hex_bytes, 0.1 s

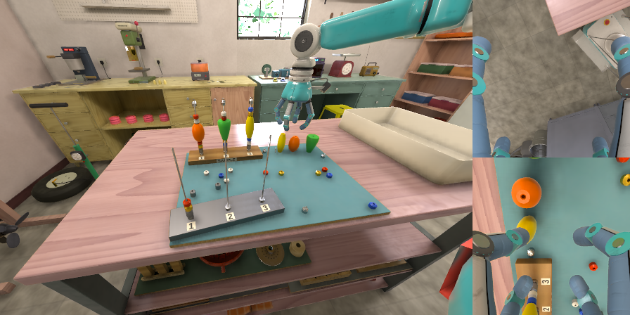R 178 198 484, 1 100 -1, -59 0 -81, 57, tips 0 -35 123, 35 0 123, 0 35 123, -35 0 123. L -429 -63 117, 0 100 0, 85 0 53, 126, tips 0 73 123, 73 0 123, 0 -73 123, -73 0 123. Base. Head -32 34. Camera 340, 0 57 82, 100 0 0

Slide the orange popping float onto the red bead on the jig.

8207308958067FA8308C3800800800800800800800800800800800800800800800800800800000800800800800800800800800800800800800800800800800800
